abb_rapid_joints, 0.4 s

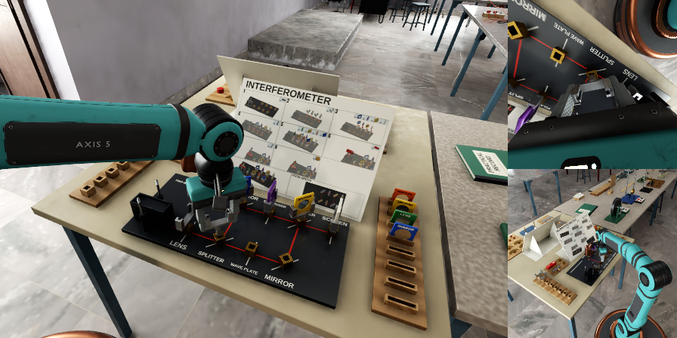R joints 17 -10 117 0 73 -79, 520 -142 89, 0 0 -100, -88 48 0, 61. Base. Camera 200 -468 580, 64 47 -61, 61 -79 3
MoveAbsJ [17.3,-9.9,117.2,0.3,72.6,-78.9], vmax, fine, tool0;
g_MoveTo 61.3;
Set_base [0.0,0.0,0.0];

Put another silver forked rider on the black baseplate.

MoveAbsJ [17.4,-9.5,119.0,0.6,70.2,-79.1], vmax, fine, tool0;
g_MoveTo 51.4;
